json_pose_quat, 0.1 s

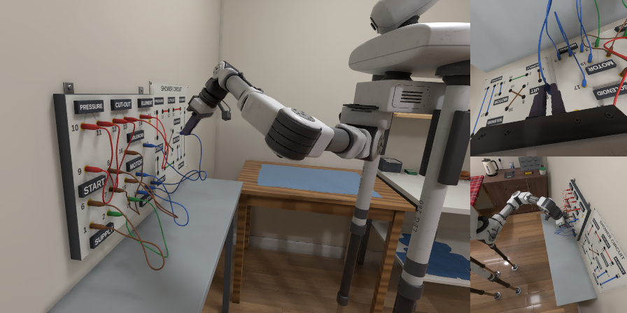R 779 -89 1113, 55 -15 -82, 28 96 1, 10. Base. Camera 615 773 1247, 0 -97 -24, -100 -1 6
{"arm": {"position": [0.779, -0.089, 1.113], "rotation": [0.297, 0.134, 0.945, -0.037], "gripper": 0.010}, "base": [0.000, 0.000, 0.000]}

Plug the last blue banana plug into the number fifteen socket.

{"arm": {"position": [0.808, -0.062, 1.144], "rotation": [0.298, 0.072, 0.952, -0.018], "gripper": 0.000}}
